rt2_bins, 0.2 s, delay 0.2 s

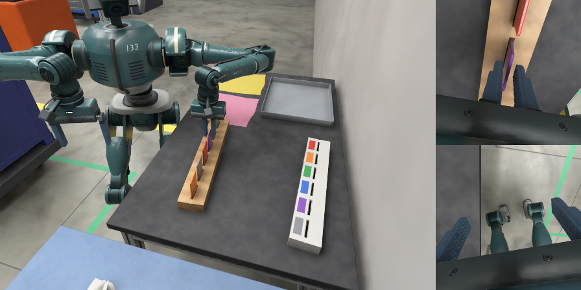R 475 -30 201, 0 0 -100, 0 -100 0, 110. L 318 319 99, 0 1 -100, -26 -97 -1, 15. Base. Camera 1092 301 654, -78 5 -62, 7 100 0

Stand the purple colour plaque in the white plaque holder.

0 128 128 128 128 128 128 0 128 128 125 128 128 128 220 128 128 128
